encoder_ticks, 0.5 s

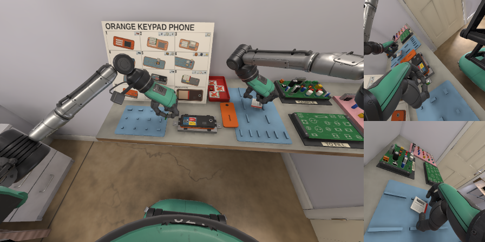R joints 100 25 -114 68 75 -109 152, 564 -278 27, 3 -17 -98, -34 -93 15, 27, tips 16 18 106, 16 77 107, 6 43 75, -10 40 66, -22 39 60. L joints 49 42 -42 109 86 -83 -45, 432 90 45, 1 0 -100, 7 100 0, 0, tips 17 -37 106, 19 -52 108, 6 -44 65, -10 -42 58, -22 -41 53. Torso joints 240. Base. Head 5 46. Camera 134 7 429, 59 6 -80, 8 -100 -1
3191,2338,756,2825,2904,813,3777,27,16,18,106,16,77,107,6,43,75,-10,40,66,-22,39,60,2603,2529,1573,3285,3028,1109,1537,0,17,-37,106,19,-52,108,6,-44,65,-10,-42,58,-22,-41,53,240,0,0,2048,2103,2572

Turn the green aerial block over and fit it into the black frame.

3191,2338,756,2825,2904,813,3777,27,16,17,106,16,77,107,6,43,75,-10,40,66,-21,39,60,2626,2439,1518,3253,2944,1142,1617,0,18,-40,105,19,-50,106,6,-44,66,-11,-42,58,-21,-41,53,240,0,0,2048,2102,2572
